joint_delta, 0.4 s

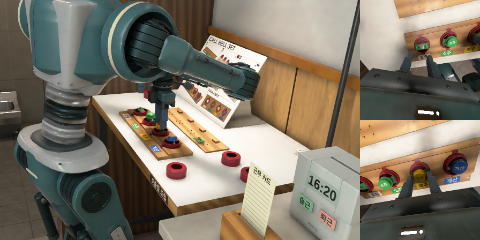R joints 67 18 -92 113 -113 90 -65, 320 -6 57, 0 0 -100, -34 -94 0, 36. L joints 88 49 -100 119 83 -80 26, 387 180 117, 0 0 -100, -69 -72 0, 36. Torso joints 464. Base. Camera -546 -920 575, 67 64 -37, 71 -70 7

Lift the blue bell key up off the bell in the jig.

R548526524514619540304506 B500500500
